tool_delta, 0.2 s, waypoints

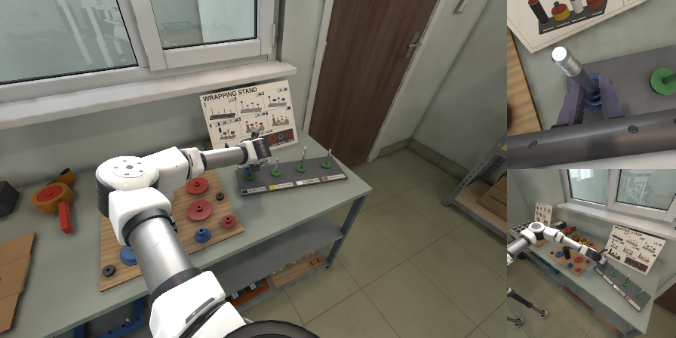R -15 572 658, -13 76 63, 98 -1 22, 20. Base. Camera 659, 0 67 74, 100 0 0

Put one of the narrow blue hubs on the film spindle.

R484498523500500500495 B500500500
